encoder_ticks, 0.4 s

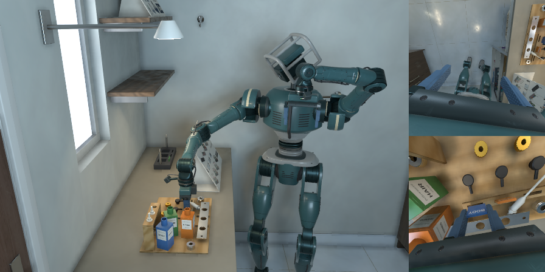R joints 65 40 -68 54 -108 83 84, 574 -376 872, 0 0 -100, -96 -28 0, 41. L joints 134 22 -103 88 -50 97 -116, 412 68 1260, 0 0 -100, 0 -100 0, 110. Torso joints 446. Base. Camera 1791 145 1683, -89 -32 -34, -33 94 -1
2788,2506,1273,2659,820,2991,3009,41,3567,2299,881,3050,1476,3147,727,110,446,0,0,2048

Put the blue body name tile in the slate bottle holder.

2833,2655,1306,2790,865,3092,2987,31,3567,2299,881,3050,1476,3147,727,110,446,0,0,2048
